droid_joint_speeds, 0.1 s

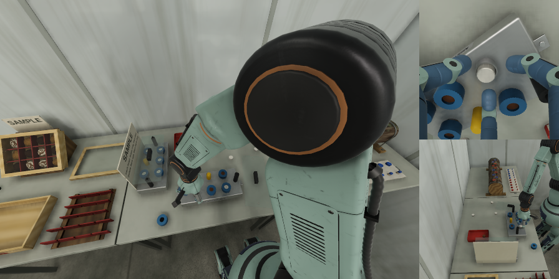R joints -32 16 129 -9 28 20, 294 196 908, 0 0 -100, 94 33 0, 42, tips 0 -30 147, 25 14 146, -25 14 146. Torso joints 272. Base. Camera 48 189 1519, 63 -17 -75, -25 -97 0

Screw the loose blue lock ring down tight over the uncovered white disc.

[-0.64, 0.22, -0.26, -0.11, 0.09, 1.40, 0.64, 0.000, 0.000, 0.000, 0.000, 0.000, 0.000, 0.000, 0.000, 0.000, 0.000, 0.000, 0.000, 0.00]
